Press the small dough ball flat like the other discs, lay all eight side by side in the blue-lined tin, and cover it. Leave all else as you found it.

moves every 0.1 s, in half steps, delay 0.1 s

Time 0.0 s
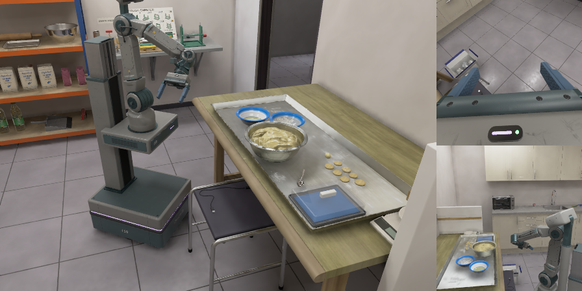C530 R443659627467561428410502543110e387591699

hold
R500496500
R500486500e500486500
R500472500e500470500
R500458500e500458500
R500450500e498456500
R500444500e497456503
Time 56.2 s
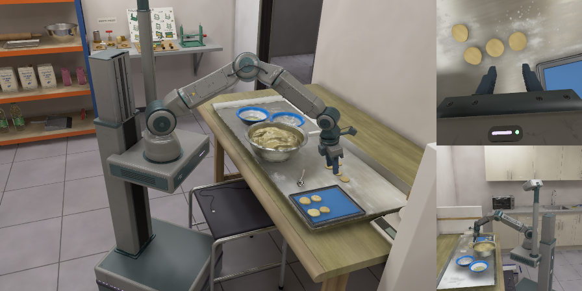C530 R615697546523597504519500402046e526603574

R558500598502484500500
R556500594502484500500
R545500574500488500500
R532500550500492498500
R516500525
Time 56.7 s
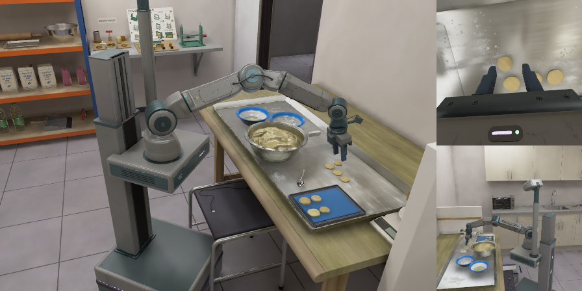C530 R629697569523597507530499405046e532618580

hold
hold
hold
R500518498500500500495
R500536498
R500544498
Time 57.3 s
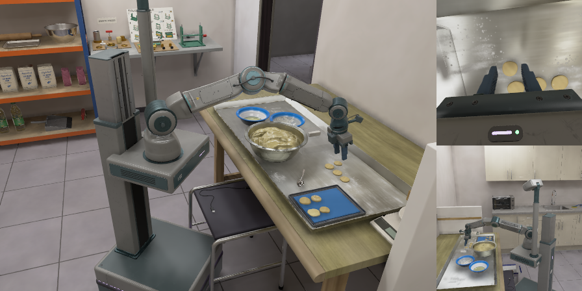C530 R630701570523597507531500405041e532620580

R498534498
R498528500
R500522500
R500514500
hold
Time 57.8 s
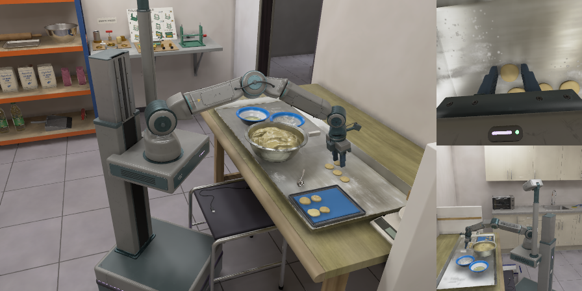C530 R630707570523597507531500405041e533623580

hold
R500502500500500500486
R500504500
hold
hold
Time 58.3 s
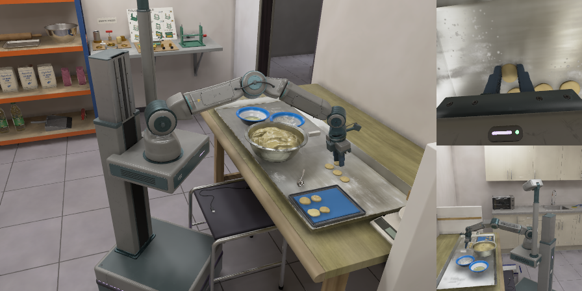C530 R630707570523597507531500405027e533623580

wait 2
R497486495
R495466489
R493452477
R487454462
R479472433
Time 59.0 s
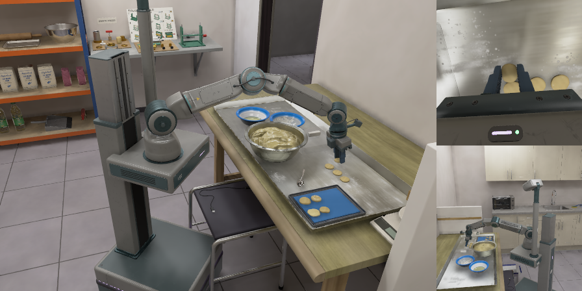C530 R628701567523597507531500405027e532619580

R472488408e492462457
R466500393e494466446
R464502391
R463500389
R464500391
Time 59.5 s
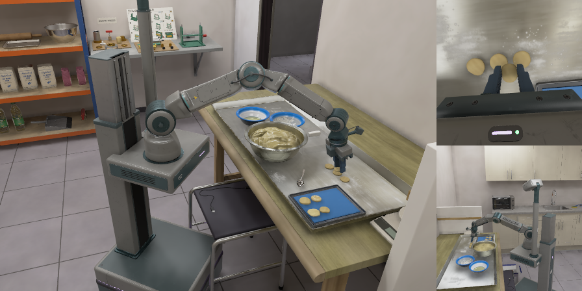C530 R621699543523597507531500405027e530610570

R464502391
R466502391
R465500389
R463502389
R464502393
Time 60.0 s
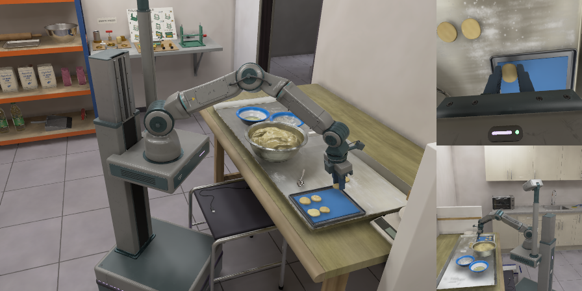C530 R611699513523597508531500405027e529607552

R465502399
R474500420
R482500445
R492500473
hold
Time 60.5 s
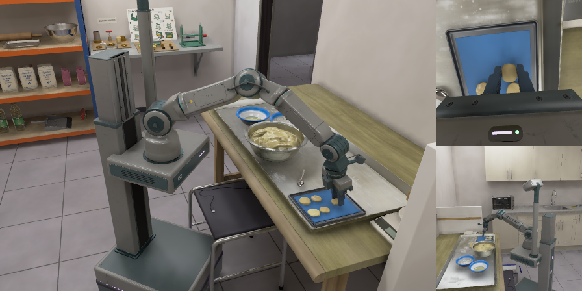C530 R605699495523597508531500405027e528608541

hold
hold
hold
R498512498
R495524497
R495530497
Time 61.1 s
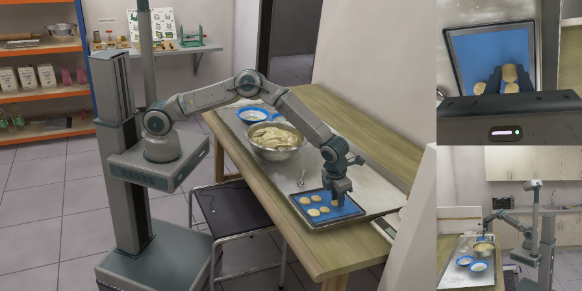C530 R604701494523597508531500405027e528609541

R497524497500500500512
R498514498
hold
hold
hold
hold
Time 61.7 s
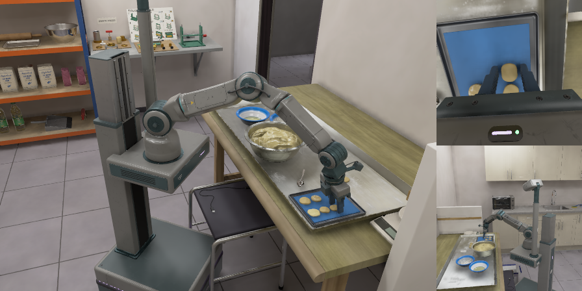C530 R604705494523597508531500405039e529611540

R503478505
R510460516500502500509
R522458542500512500500
R535474566500524500500
R548488590500534500500
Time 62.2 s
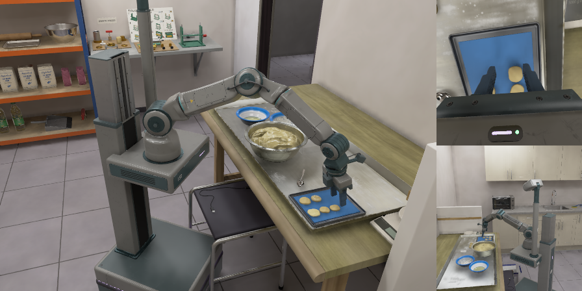C530 R607698499523597506526500403048e528608544

R553494601500538500500
R554500605500540500500
R556500604500540500500
R553500603500540500500
R551500599500538500500
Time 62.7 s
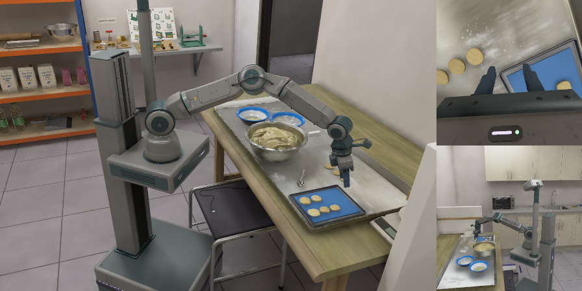C530 R620697525524597498492500400048e531612563

R540500581500532500500
R529500557500522500500
R514498528500512500500
hold
hold
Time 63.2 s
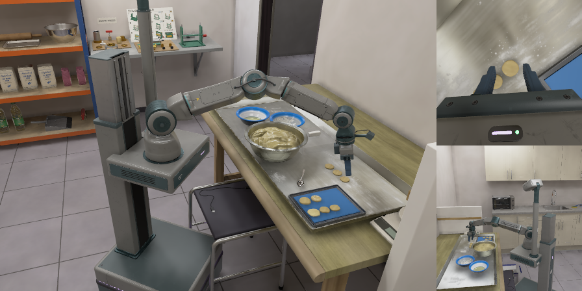C530 R628697540523597493472499404048e534621574

R500500500
R500504500500500500497
R500518498
R498534498
R498540498
R498536498
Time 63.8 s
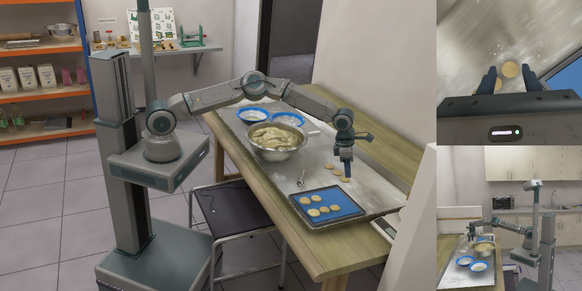C530 R628702540523597493472500404045e534623574

R500530498
R500524498
hold
hold
R500502500
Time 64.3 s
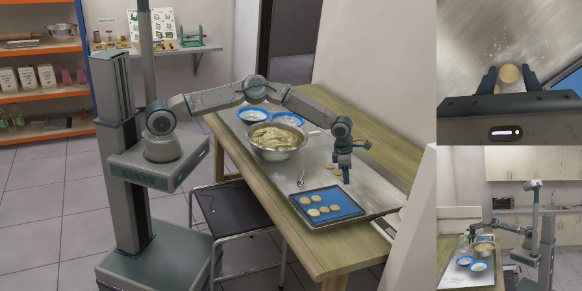C530 R628707540523597493472500404045e535625574

R500502500500500500486
hold
R500504500
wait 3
R498486498
R495468495
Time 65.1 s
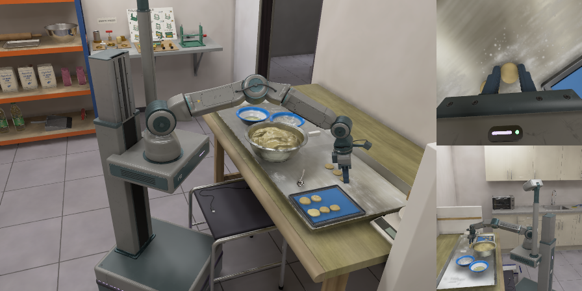C530 R628707540523597493472500404031e535625574

R489452486500498500500e488458492
R478454476500494500500e485450489
R461470453500488500500
R443490435500484500500
R431500421500482500500
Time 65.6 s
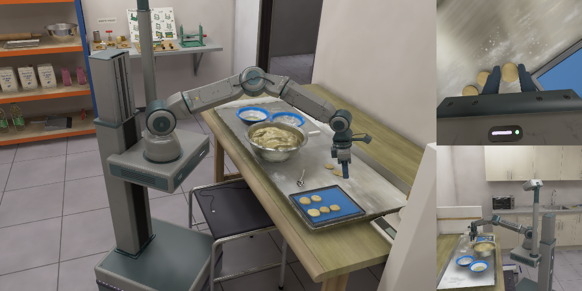C530 R622699533523597494478500403031e531613571

R427502420500480500500
R429502421500480500500
R433502427500480500500
R448502440500484500500
R464500459500490502500
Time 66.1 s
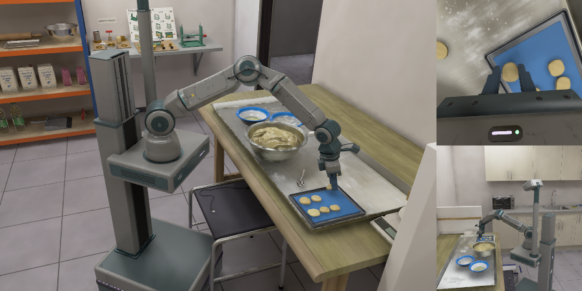C530 R606699515524597498493500400031e527602562

R482500482500494502500
hold
R500500500
hold
R500502500
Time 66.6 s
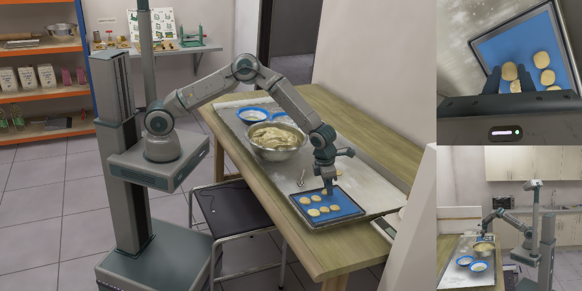C530 R601699510524597500498500400031e525600558

R500512500
R500524502500502500500
R500528502
R500524500500500500512
hold
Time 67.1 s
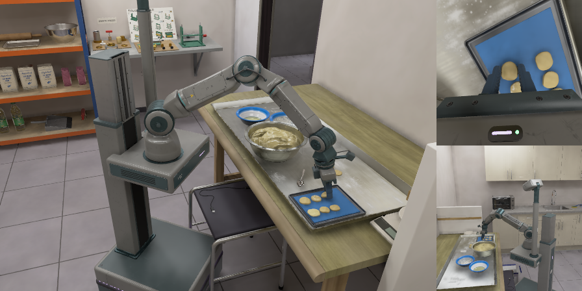C530 R601704510524597500498500400031e527603557

R500504500
hold
hold
hold
R501480504
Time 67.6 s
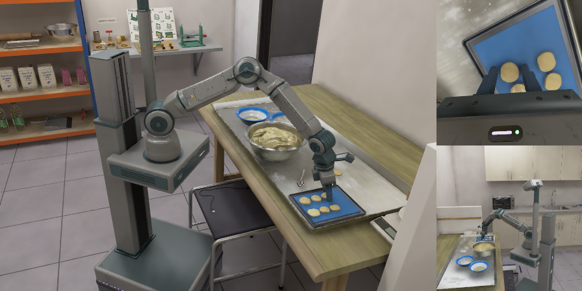C530 R601705510524597500498500400043e527603557

R506462511500502500506
R520460535500504500500
R533474558500508500500
R545488582500510500500
R551494591500514500500
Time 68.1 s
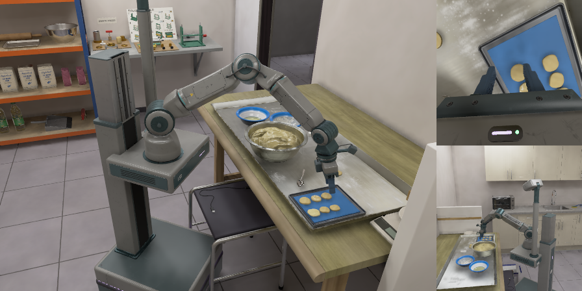C530 R605698517524597499495500400049e526601562

R554498597500514500500
R554500597500514500500
R552500595500512498500
R548500590500512500500
R541500573500510500500
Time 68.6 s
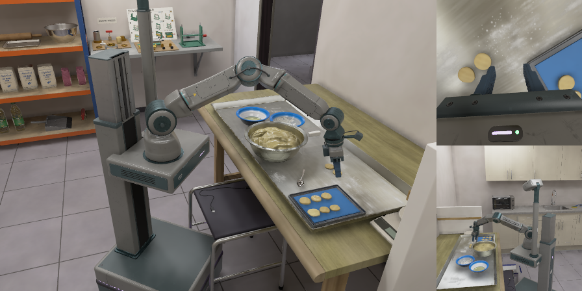C530 R618697540524597496483500401049e529609577

R527500549500508500500
R513498524
hold
hold
hold
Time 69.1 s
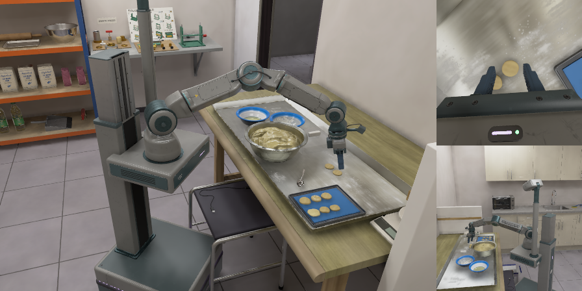C530 R624697552523597494478500403049e530615582

R500518500500500500496
R498536500
R498544498
R498536498
R498530498
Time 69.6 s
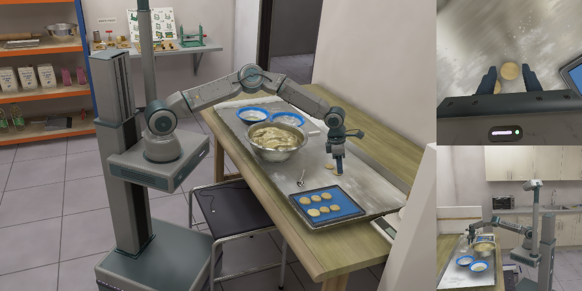C530 R624704551523597494478500403045e531618582

R500524500
R500514500
hold
hold
R500502500500500500486
hold
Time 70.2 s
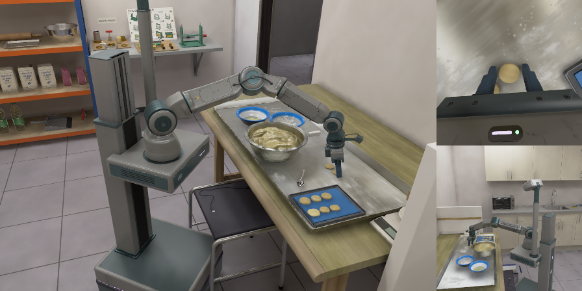C530 R624707551523597494478500403045e532620582

R500504500
hold
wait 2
R499484496
R498466492
R497452478500498500500
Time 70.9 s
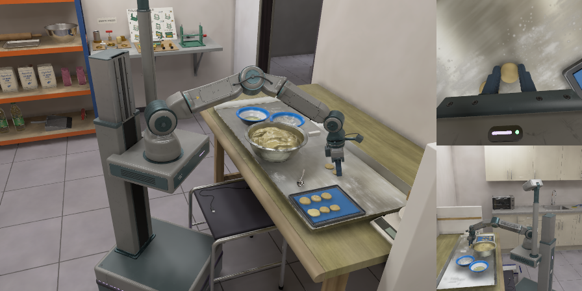C530 R624706551523597494478500403031e532619582

R493456461500496500500
R489472431500494500500
R484490407500490500500
R482500391500488500500
R481502387500488500500e506492423
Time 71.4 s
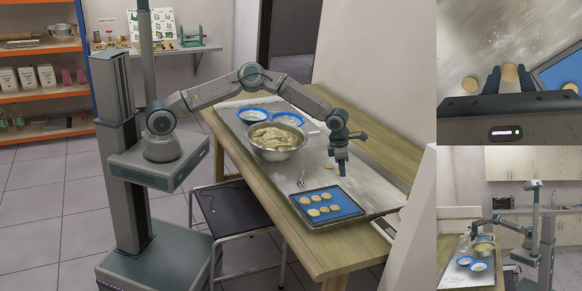C530 R621699533524597496484500401031e531613571

R481502387500488500500
R482502389500488500500
R482502391500488500500
R483500397500488500500
R486500417500492500500
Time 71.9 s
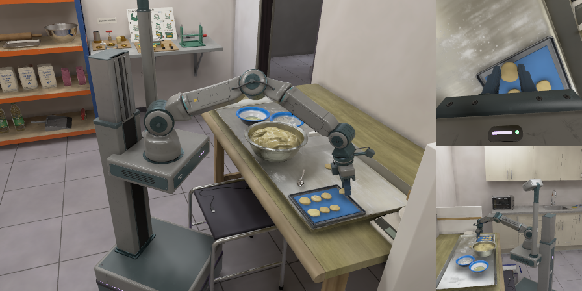C530 R616699505524597499495500400031e532614552

R489502443500494500500
R496502472
hold
hold
hold
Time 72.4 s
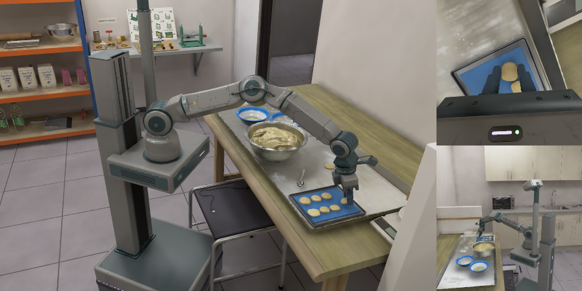C530 R615699497524597499498500400031e532616546

hold
R495510497
R493522495
R493530495
R498526498500498500512
hold
